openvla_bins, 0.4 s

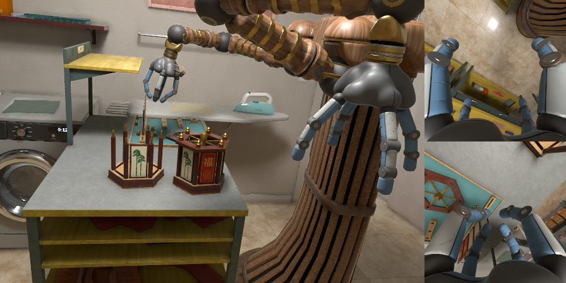R -246 -197 1420, -35 90 27, -94 -34 -10, 35, tips 0 -27 179, 27 0 179, 0 27 179, -27 0 179. L 274 32 615, -11 94 33, -2 -33 94, 195, tips 0 110 179, 110 0 179, 0 -110 179, -110 0 179. Base. Camera 544, 10 -94 -33

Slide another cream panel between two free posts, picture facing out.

114 118 160 148 72 125 46 128 128 128 128 128 128 128 128 128 128 128 128 128 128 128 128 128 128 255 128 128 128 128 128 128 128 128 128 128 128 128 128 128 128
